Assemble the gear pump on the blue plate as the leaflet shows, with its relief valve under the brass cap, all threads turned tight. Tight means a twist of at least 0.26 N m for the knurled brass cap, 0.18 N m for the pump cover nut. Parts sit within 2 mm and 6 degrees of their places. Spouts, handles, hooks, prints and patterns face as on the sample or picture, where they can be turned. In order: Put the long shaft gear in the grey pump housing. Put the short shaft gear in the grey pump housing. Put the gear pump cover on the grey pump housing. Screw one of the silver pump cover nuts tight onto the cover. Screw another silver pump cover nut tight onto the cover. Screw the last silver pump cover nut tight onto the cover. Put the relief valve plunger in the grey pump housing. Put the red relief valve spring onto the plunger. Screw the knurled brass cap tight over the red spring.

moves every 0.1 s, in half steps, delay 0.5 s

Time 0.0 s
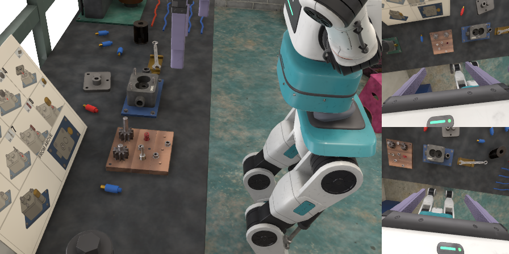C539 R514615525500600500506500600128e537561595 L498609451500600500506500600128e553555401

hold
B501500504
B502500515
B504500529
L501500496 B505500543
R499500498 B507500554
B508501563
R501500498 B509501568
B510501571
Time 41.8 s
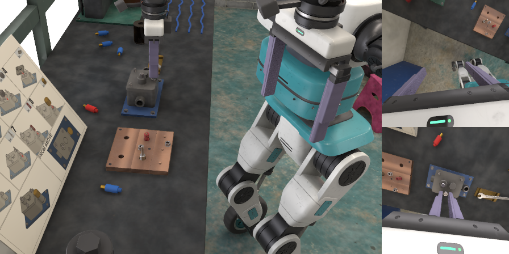C539 R481660507500600500474500596019e487591582 L547609398500600500456500590128e618562383

R500510500500500500500
hold
hold
hold
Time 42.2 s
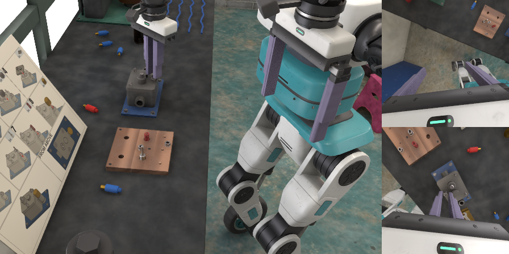C539 R481662507500600500424500565019e486593582 L547609398500600500456500590128e618561383

hold
R500500500500526500500
R500500500500570500500e501492498
R500500500500598500500
R500500500500608500500
R500500500500610500500
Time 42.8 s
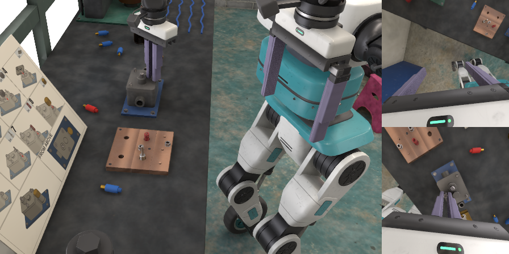C539 R481663507500600500424500565012e486593582 L547609398500600500456500590128e618561383

R500500500500610500500e502490501
R500500500500608500500
R501500498500608500500
R501500498500610500500
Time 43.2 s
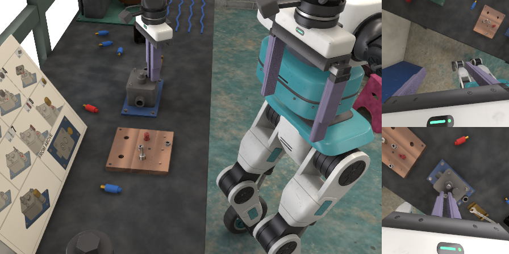C539 R481663507500600500470500595012e486592582 L547609398500600500456500590128e618561383

R501500498500610500500e501490502
R501500498499608502500
R501500498499608502500
R501500498500610500500
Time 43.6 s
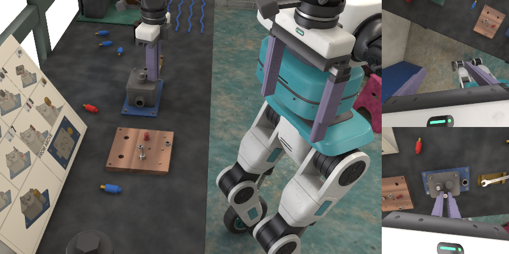C539 R481663507500600500550500586012e486591582 L547609398500600500456500590128e618562383

R501500498500610500500e502490501
R501500498499610502500
R501500498500608500500
R501500498500608500500
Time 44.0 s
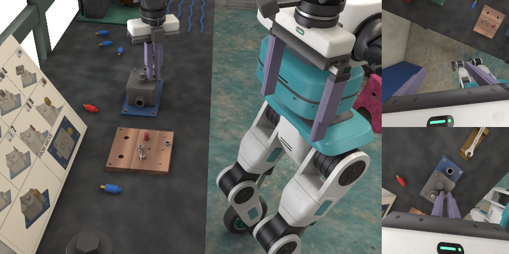C539 R481663507500600500598500520012e487590581 L547609398500600500456500590128e618561383

R501500498499610502500e502488499
R499500498499610502500
R498500499500610500500
R498500499500584500500
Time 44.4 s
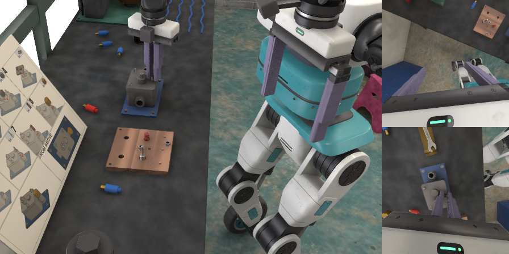C539 R481663507500600500580500441012e487588581 L547609398500600500456500590128e618562383

R500500500500540500500
hold
hold
R500500500500500500510
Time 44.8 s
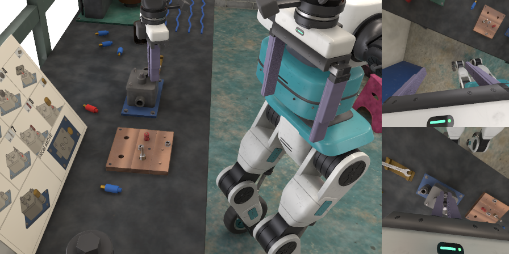C539 R481663507500600500510500400012e487587581 L547609398500600500456500590128e618562383

R498500499500500500507
hold
hold
hold
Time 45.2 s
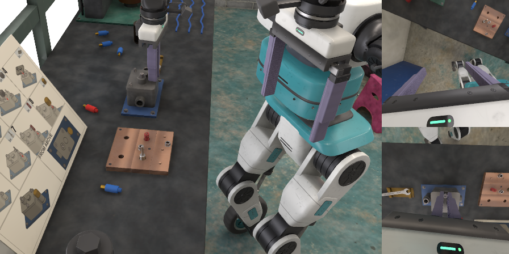C539 R481663507500600500481500402012e487587581 L547609398500600500456500590128e618562383

hold
R502498501500492500500
R502486501500452500500e502492501
R500476500500412500500e502490501
R500484500500394500500e500500500
R500496500500392500500e499508504
R500500500500392500500
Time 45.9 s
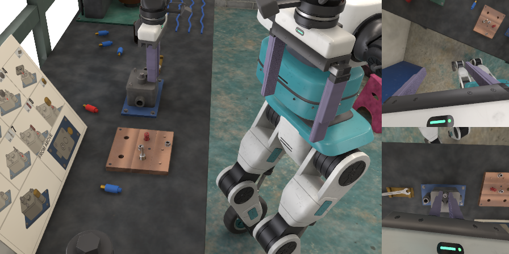C539 R481663507500600500482500402019e487587581 L547609398500600500456500590128e618562383

R500500500500390500500
R500500500500390500500
R500500500500390500500e499504502
R500500500500392500500
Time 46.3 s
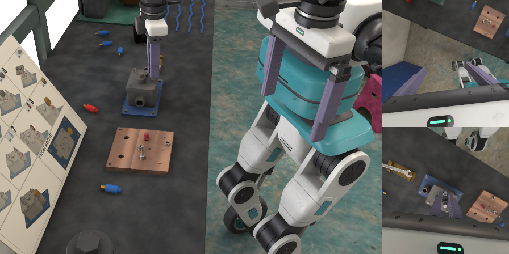C539 R481660507500600500546500411019e487586581 L547609398500600500456500590128e618561383

R500500500500392500500
R500500500500390500500
R500502500500390500500e499506502
R500500500500392500500
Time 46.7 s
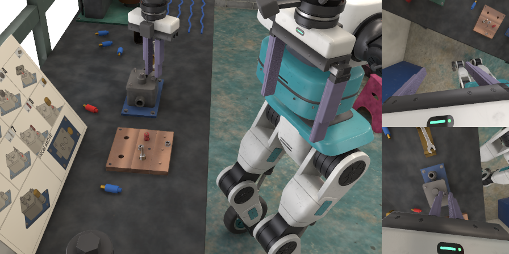C539 R481660507500600500597500475019e487588582 L547609398500600500456500590128e618561383

R500500500500392500500
R500500500500390500500e500500500
R500500500500390500500
R500500500502390501500
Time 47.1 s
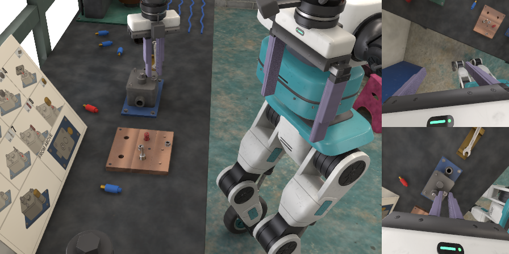C539 R481660507500600500583500555019e487590582 L547609398500600500456500590128e618561383

R500500500502392501500
R500500500500392500500
R500502500500398500500e499506502
R500514500500436500500
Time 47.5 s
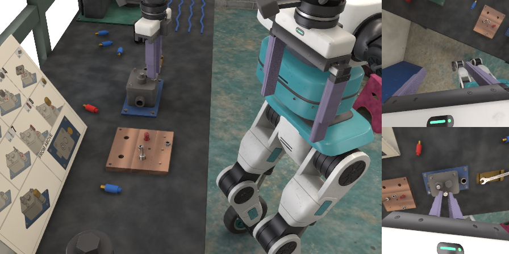C539 R481660507500600499515501599019e487591582 L547609398500600500456500590128e618561383

R500524500500478500481
R500518500
R500506500
hold
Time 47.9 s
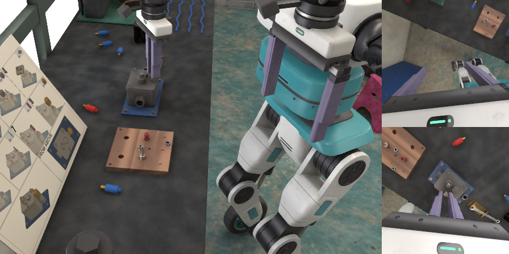C539 R481660507500600500437500578019e486593582 L547609398500600500456500590128e618561383

R500500500500508500500
R500500500500546500500
R500500500500588500500e501494498
R500500500500606500500
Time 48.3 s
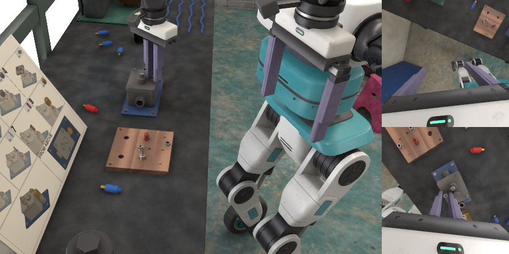C539 R481664507500600500424500565012e486594582 L547609398500600500456500590128e618561383

R500500500500610500500
R500500500500610500500e501492498
R500500500500608500500
R500500500500608500500
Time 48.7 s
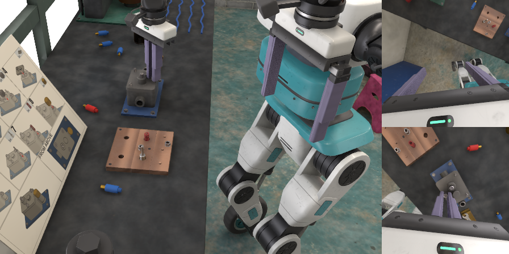C539 R481664507500600500442500581012e486594582 L547609398500600500456500590128e618561383

R500500500500610500500e501490496
R500500500500610500500
R500500500500610500500
R500500500500610500500
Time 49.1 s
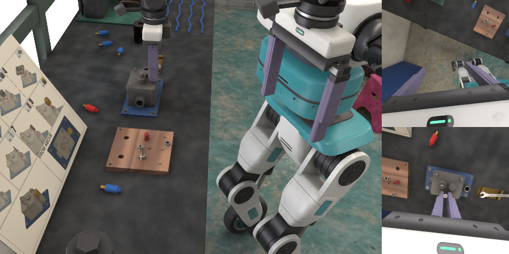C539 R481664507500600500522500598012e486593582 L547609398500600500456500590128e618561383

R500500500500608500500
R501500498500608500500e501490498
R501500498500610500500
R500500500500610500500
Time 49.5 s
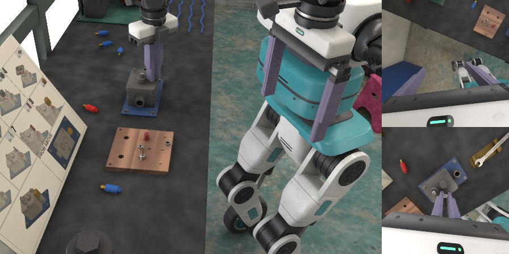C539 R481664507500600500587500549012e486591582 L547609398500600500456500590128e618561383

R500500500500608500500e502492501
R500500500500608500500
R500500500500610500500
R500500500500610500500
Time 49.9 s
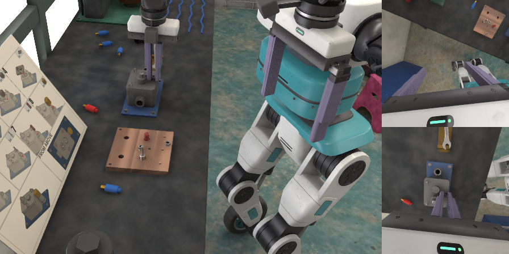C539 R481664507500600500595500468012e487590581 L547609398500600500456500590128e618561383

R500500500500602500500e502488499
R500500500500562500500
R500500500500522500500
hold
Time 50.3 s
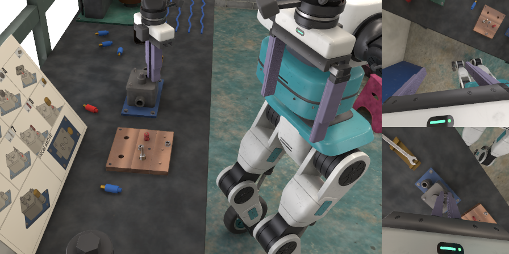C539 R481664507500600500540500408012e487589581 L547609398500600500456500590128e618562383

hold
R500500500500498500510
R500500500500498500507
R500500500500500500500
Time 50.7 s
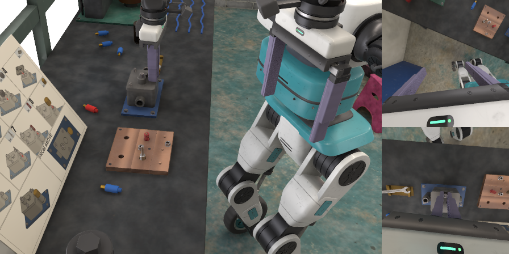C539 R481664507500600500482500402012e487587581 L547609398500600500456500590128e618562383

hold
R500498500500492500500
R500486500500454500500
R500474500500412500500
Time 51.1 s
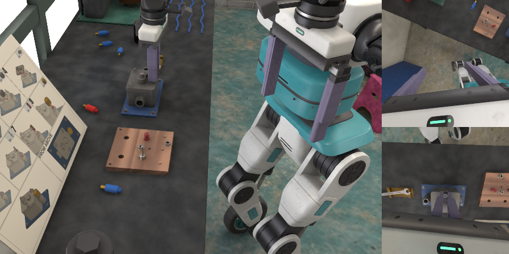C539 R481664507500600500482500402013e487587581 L547609398500600500456500590128e618562383

R500480500500394500500
R500494500500392500500e499502502
R500502500500392500500
R500500500500390500500
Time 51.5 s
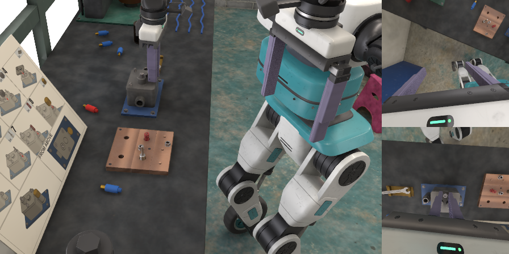C539 R481662507500600500497500400019e487587581 L547609398500600500456500590128e618562383

R500500500500390500500
R500500500500392500500e500502500
R500500500500392500500
R500500500500390500500
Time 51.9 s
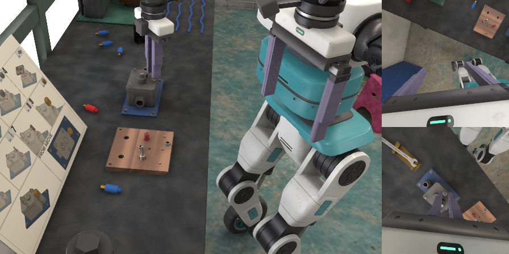C539 R481660507500600500571500430019e487588582 L547609398500600500456500590128e618561383

R500500500500390500500
R500500500500390500500
R500500500500390500500e500500500
R500500500500392500500
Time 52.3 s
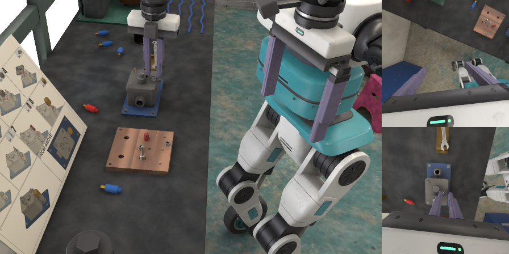C539 R481660507500600500600500506019e487590582 L547609398500600500456500590128e618562383

R500500500500392500500
R500500500502390501500
R500500500502390501500
R500500500500392500500e500502500
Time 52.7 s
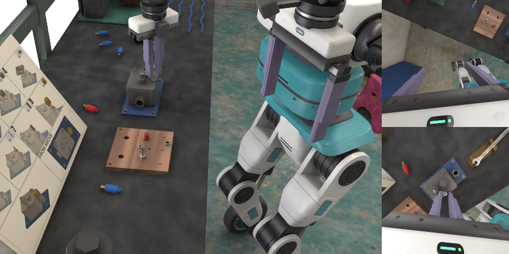C539 R481660507500600500562500578019e487591582 L547609398500600500456500590128e618561383

R500500500500392500500
R500502500500398500500
R500516500500436500500
R498526499500478500481
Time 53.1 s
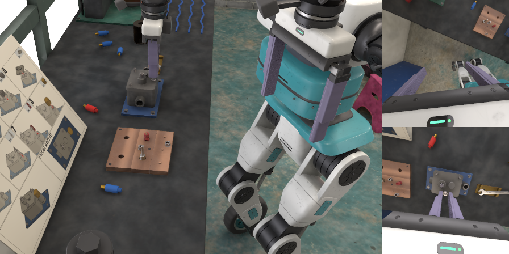C539 R481660507500600500483500599019e486593582 L547609398500600500456500590128e618561383

R500518500
R500506500
hold
hold
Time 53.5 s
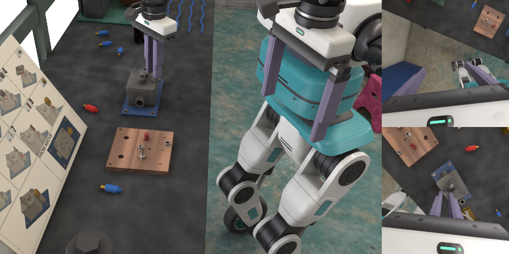C539 R481661507500600500425500566019e486595582 L547609398500600500456500590128e618561383

hold
R500500500500508500500
R500500500500546500500
R500500500500588500500e501492498
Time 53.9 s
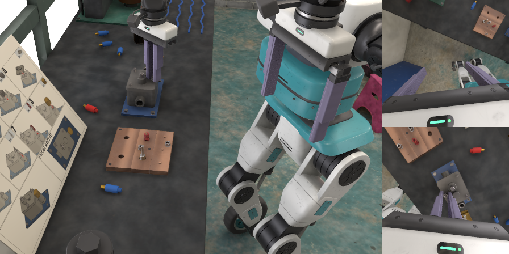C539 R481664507500600500424500565012e486596582 L547609398500600500456500590128e618561383

R500500500500606500500
R500500500500608500500
R500500500500610500500
R500500500500610500500e501490498
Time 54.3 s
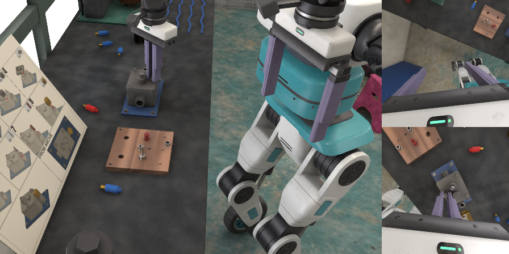C539 R481664507500600500435500576012e486596582 L547609398500600500456500590128e618561383

R500500500500608500500
R500500500500608500500
R500500500500610500500
R500500500500610500500e501494502
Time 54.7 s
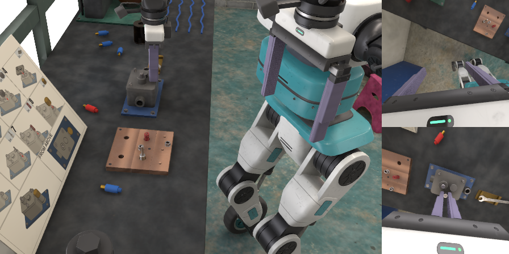C539 R481664507500600500511500599012e486595582 L547609398500600500456500590128e618561383

R500500500500610500500
R501500498500610500500
R501500498500608500500e501490502
R500500500500608500500
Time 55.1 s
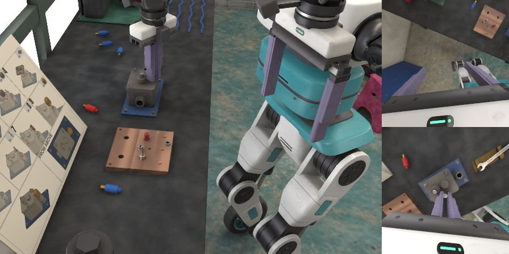C539 R481664507500600500581500558012e486594582 L547609398500600500456500590128e618561383

R500500500500610500500
R500500500500610500500
R500500500500610500500e502490501
R500500500500610500500
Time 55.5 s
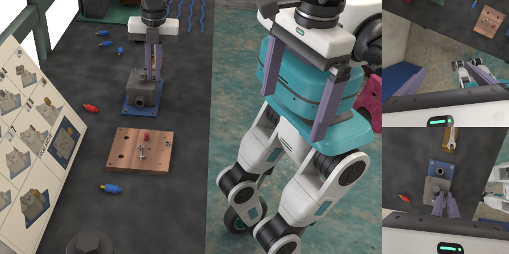C539 R481664507500600500598500479012e486592582 L547609398500600500456500590128e618562383

R500500500500608500500
R500500500500600500500
R500500500500564500500
hold
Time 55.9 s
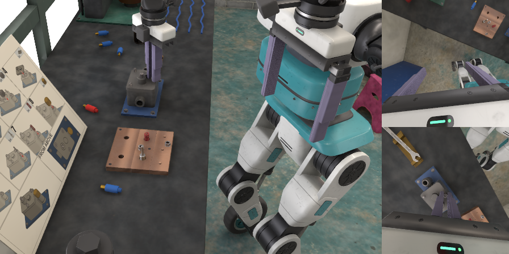C539 R481664507500600500549500413012e487591582 L547609398500600500456500590128e618562383

hold
hold
R500500500500500500510
R500500500500500500507
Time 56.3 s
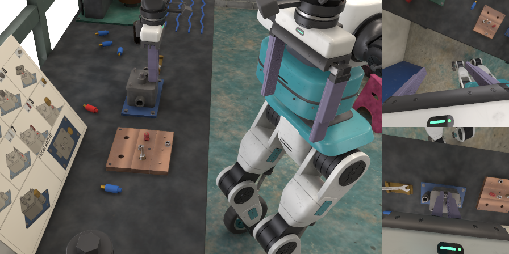C539 R481664507500600500483500401012e487590582 L547609398500600500456500590128e618562383

hold
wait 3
R500492500500476500500
R500478500500430500500e502490501
R500474500500400500500e502490501
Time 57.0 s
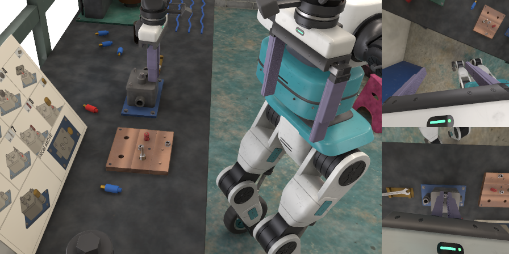C539 R481664507500600500482500402022e487590582 L547609398500600500456500590128e618562383

R500486500499392502500
R500498500500392500500
R500502500500390500500
R498500499500390500500e499504498
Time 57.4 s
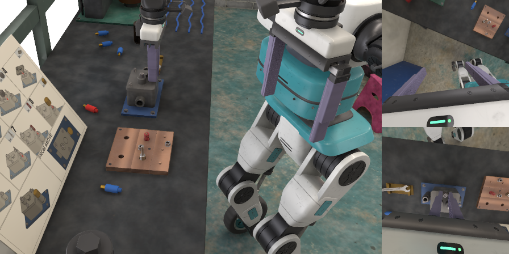C539 R481662507500600500507500400019e487589582 L547609398500600500456500590128e618562383

R500500500500392500500
R500500500500392500500
R500502500500390500500
R500500500500390500500e500502500
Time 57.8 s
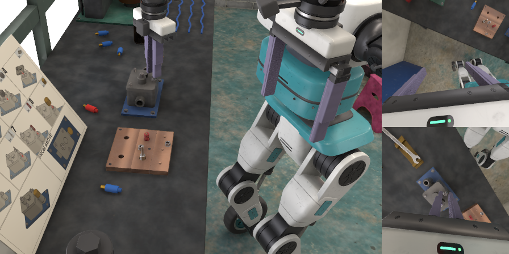C539 R481660507500600500578500438019e487591582 L547609398500600500456500590128e618562383

R500500500500390500500
R500500500500390500500
R500500500500392500500
R500500500500392500500e499500496
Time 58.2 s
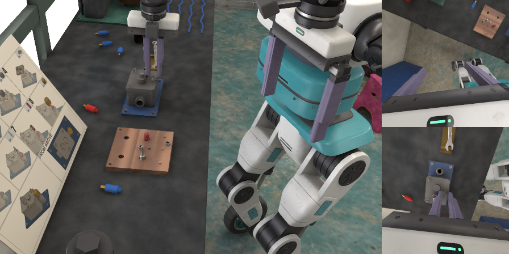C539 R481660507500600500599500516019e486592582 L547609398500600500456500590128e618561383

R500500500502390501500
R500500500500390500500
R500500500500392500500
R500500500500392500500
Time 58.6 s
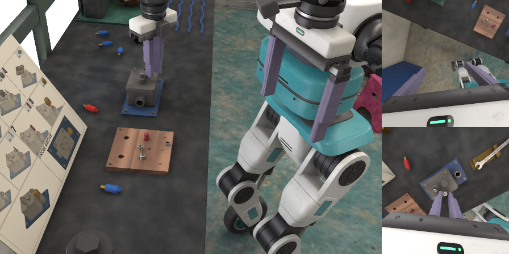C539 R481660507500600500554500584019e486593582 L547609398500600500456500590128e618562383

R500500500500390500500e499502496
R500508500500416500500
R500522500500460500500
R500526500500490500481
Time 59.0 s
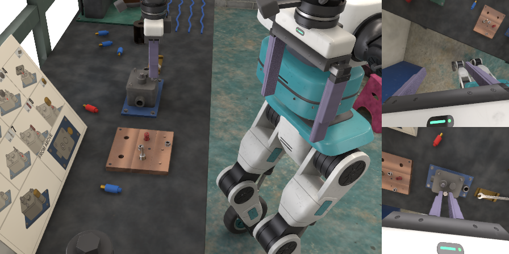C539 R481660507500600500474500596019e486595582 L547609398500600500456500590128e618561383

hold
hold
hold
hold
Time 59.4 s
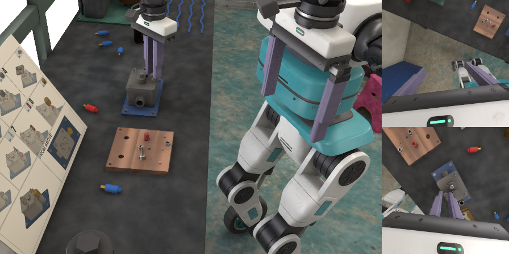C539 R481662507500600500424500565019e486596582 L547609398500600500456500590128e618561383

hold
R500500500500526500500
R500500500500570500500
R500500500500598500500e501492498
R500500500500606500500
R500500500500610500500
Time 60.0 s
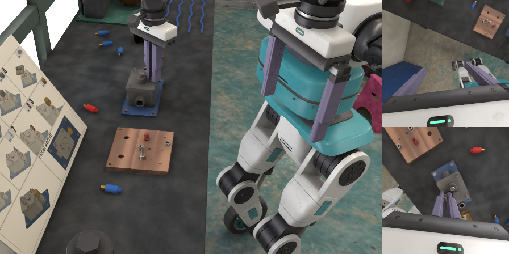C539 R481664507500600500424500565012e486597582 L547609398500600500456500590128e618561383

R500500500500610500500
R500500500500608500500e501492498
R500500500500608500500
R500500500500610500500
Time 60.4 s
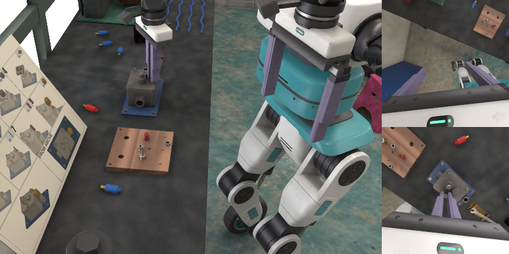C539 R481664507500600500470500595012e486596582 L547609398500600500456500590128e618561383

R500500500500610500500
R501500498500610500500e501490498
R501500498500610500500
R501500498500608500500
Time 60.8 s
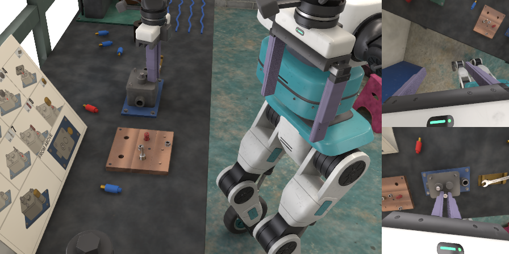C539 R481664507500600500550500586012e486595582 L547609398500600500456500590128e618561383

R501500498500608500500
R501500498500610500500
R501500498500610500500e501492498
R500500500500608500500
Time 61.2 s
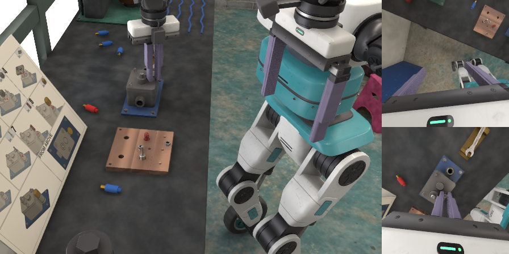C539 R481664507500600500598500520012e486594582 L547609398500600500456500590128e618562383

R500500500500608500500
R500500500500610500500
R498500499500610500500e501492502
R498500499500584500500
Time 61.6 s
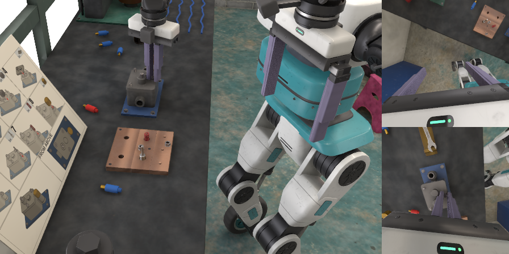C539 R481664507500600500580500440012e486593582 L547609398500600500456500590128e618562383

R498500499500540500500
hold
hold
R500500500500500500510
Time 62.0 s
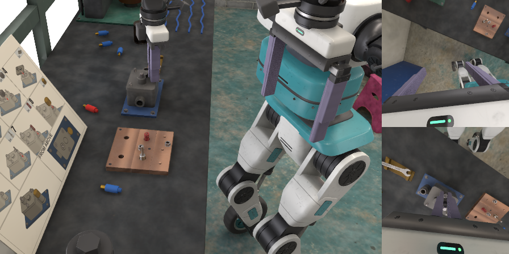C539 R481664507500600500510500400012e486592582 L547609398500600500456500590128e618562383

R500500500500500500507
hold
hold
R500498500500492500500
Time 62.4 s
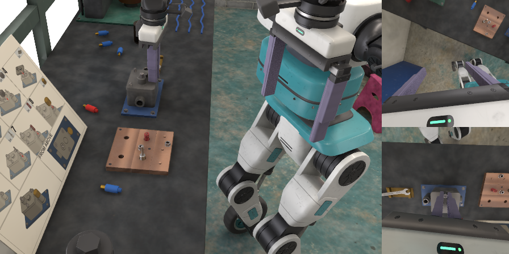C539 R481664507500600500482500402012e486592582 L547609398500600500456500590128e618562383

R500484500500454500500
R500472500500412500500
R500478500500394500500e501494502
R500492500500392500500e500500500
R500500500500390500500e499504502
